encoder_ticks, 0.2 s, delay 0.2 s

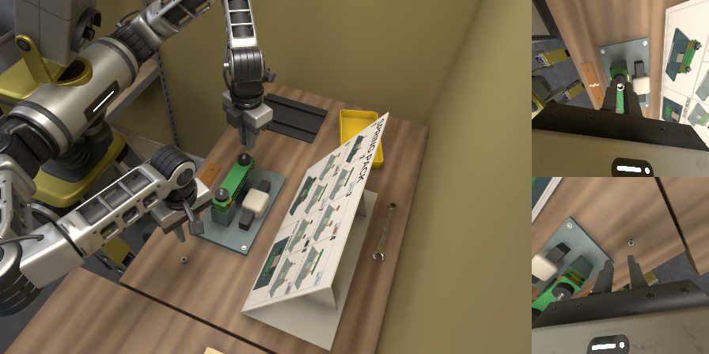R joints 105 45 -95 114 -77 91 -84, 388 -158 92, 0 0 -100, -46 -89 0, 26. L joints 131 22 -118 95 -53 78 125, 426 74 156, 0 -1 -100, 90 -43 0, 12. Torso joints 359. Base. Camera 686 -518 823, -21 59 -78, 93 36 2
3246,2561,971,3348,1166,3087,1093,26,3535,2294,704,3131,1449,2936,3465,12,359,0,0,2048

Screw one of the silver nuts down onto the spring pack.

3188,2619,955,3387,1100,3055,864,26,3522,2270,701,3142,1439,2910,3495,0,359,0,0,2048
